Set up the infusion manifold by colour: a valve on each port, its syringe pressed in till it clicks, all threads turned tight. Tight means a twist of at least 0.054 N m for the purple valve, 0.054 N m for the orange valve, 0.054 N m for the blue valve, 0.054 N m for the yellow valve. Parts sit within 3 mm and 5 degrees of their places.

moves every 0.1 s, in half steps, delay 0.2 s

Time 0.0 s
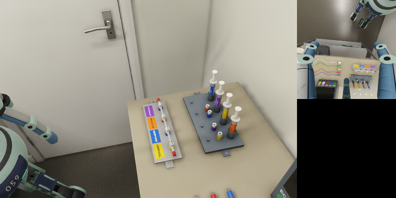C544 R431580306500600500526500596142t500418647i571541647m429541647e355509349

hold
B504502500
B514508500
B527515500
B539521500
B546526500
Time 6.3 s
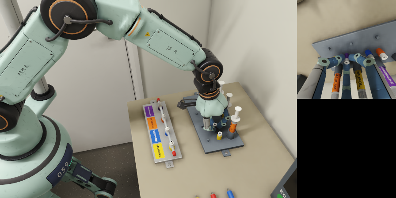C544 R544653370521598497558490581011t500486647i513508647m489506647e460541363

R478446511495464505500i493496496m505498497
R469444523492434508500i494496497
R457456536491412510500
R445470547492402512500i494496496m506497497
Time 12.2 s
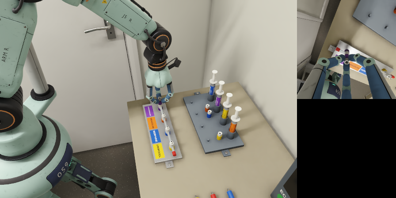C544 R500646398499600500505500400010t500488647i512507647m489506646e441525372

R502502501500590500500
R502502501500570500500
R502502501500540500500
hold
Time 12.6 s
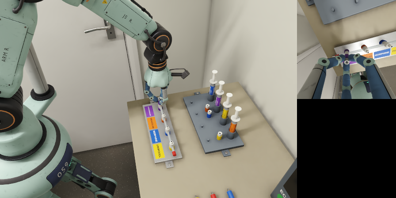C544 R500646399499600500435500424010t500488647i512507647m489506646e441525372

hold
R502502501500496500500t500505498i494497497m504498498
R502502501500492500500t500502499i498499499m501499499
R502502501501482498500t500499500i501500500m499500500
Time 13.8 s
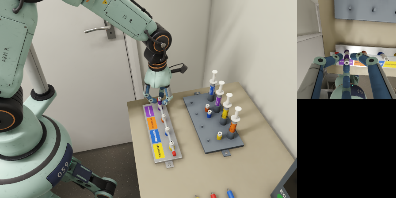C544 R500646399500600500480500402023t500481647i517510647m483510646e441525372

R500500500500398500500
R501500498500396500500
R501502498500396500500
R501502498500396500500
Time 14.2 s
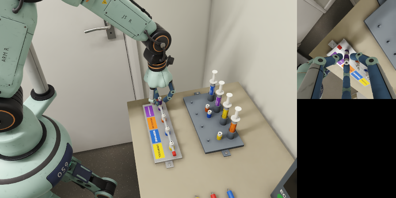C544 R500646398500600500555500417023t500481647i517509647m483510646e441525372

R500500500500396500500
R500500500500398500500
R500500500500400500500
R502502499500398500500
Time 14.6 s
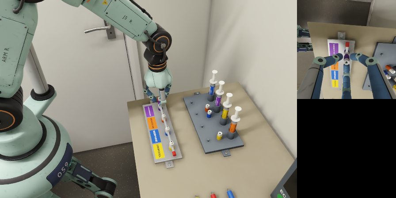C544 R500646398500600500598500481022t500481647i516509647m483510646e441525372

R502502499500396500500
R500500500502398501500
R500500500502400501500
R500500500501398498500
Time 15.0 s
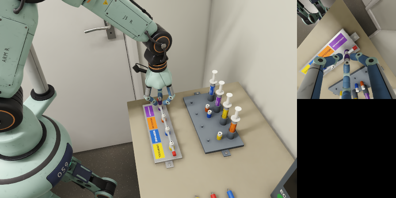C544 R500647398500600500588500547022t500481647i516509647m483510646e441525372

R502502501501398498500
R499500502500398500500
R500500500500396500500
R500500500500398500500
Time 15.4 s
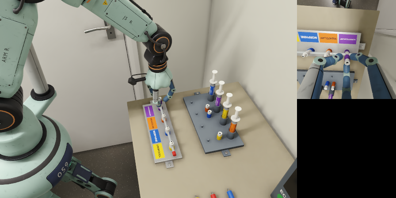C544 R500647398500600501521499598022t500481647i516509647m483510646e441525372

R500502500500400500500
R501502502501416498500
R501500502501434498500
R500500500500462500500
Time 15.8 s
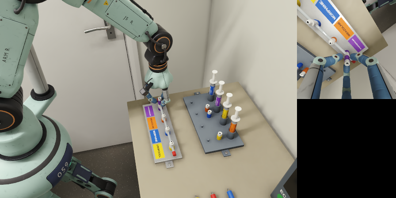C544 R500647398499600500454499589022t500481647i516509647m483510646e442525372

hold
hold
hold
R500500500500504500500t500506500i495497500m503498501
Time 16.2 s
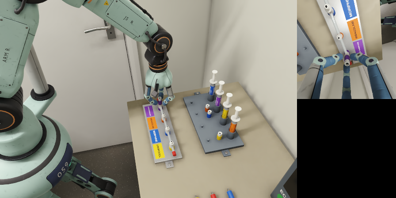C544 R500647398499600500423499563022t500481647i516509647m483510646e442525372

R500500500500506500500
R500500500500508500500t500506500i495497500m504497500
R500500500500514500500t500506500i499499500m505497500
R500500500500534500500t500506499i499500499m505497499
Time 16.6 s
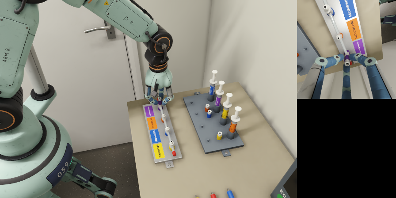C544 R500647398499600500424499565016t500485647i514508647m485509647e442525372

R500500500500556500500t500501500m505497500
R500500500500578500500t500504498i492496497m505497497
R500500500500594500500t500508496i487493494m509494494
R498500499499602502500t500512494i483491491m513491491
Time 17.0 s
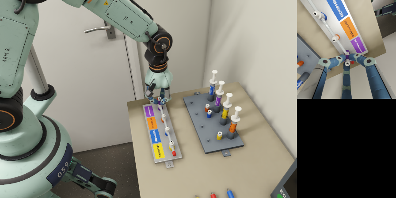C544 R500647398499600501438499579011t500489647i514507647m488507647e441525372

R500500500499606502500
R500500500500604500500t500512494
R500500500500604500500m512492492
R500500500500604500500i484493491
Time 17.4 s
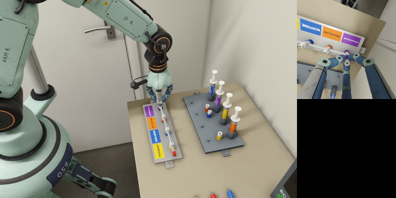C544 R500647398499600501505500600009t500489647i512506647m490507647e441525372

R500500500499604502500
R500500500499604502500
R502500501500604500500
R500500500500604500500
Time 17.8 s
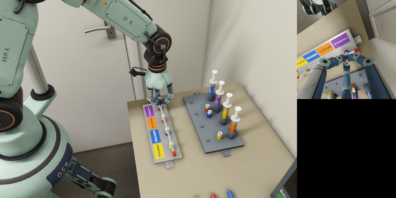C544 R500647398499600500581500558009t500489647i512506647m490506646e441525372

R500500500500606500500
R502500499500604500500
R502500499500604500500
R502500499500604500500
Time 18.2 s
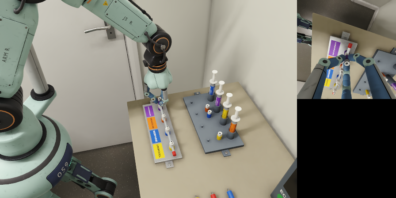C544 R500647398499600501599501483009t500489647i512506647m490506646e441525372

R502500499498604501500
R502500499498604501500
R501500498500604500500
R501500498500602500500
